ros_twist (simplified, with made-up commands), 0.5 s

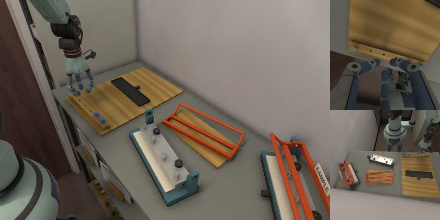R 322 278 108, 0 0 -100, -16 -99 0, 26, tips 0 -21 146, 18 11 147, -18 10 147. Base. Camera 97 -504 614, 50 59 -63, 77 -63 3

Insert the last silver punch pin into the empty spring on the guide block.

twist: {linear: {x: -0.021, y: 0.174, z: -0.061}, angular: {x: -0.01, y: 0.00, z: -0.26}}
gripper: {position: 0.026}
thumb: {thumb_x: 0.000, thumb_y: 0.000, thumb_z: 0.000}
index: {index_x: 0.000, index_y: 0.000, index_z: 0.000}
middle: {middle_x: 0.000, middle_y: 0.000, middle_z: 0.000}
cmd_vel: {linear: {x: 0.000, y: 0.000}, angular: {z: 0.000}}
